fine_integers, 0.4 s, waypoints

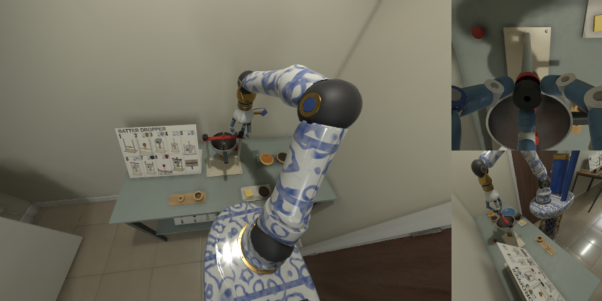R 511 -47 289, 1 1 -100, -80 60 0, 30, tips 0 -22 146, 20 12 147, -20 12 147. Base. Camera 14 135 805, 61 -13 -78, -21 -98 0
51129,-4705,28950,-13982,27993,164,3000,0,-2241,14643,2020,1177,14666,-2009,1163,14689,0,0,0

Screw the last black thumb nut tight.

51128,-4721,28916,-11864,28953,158,814,0,-881,14121,249,198,13827,-223,149,13818,3,-3,0
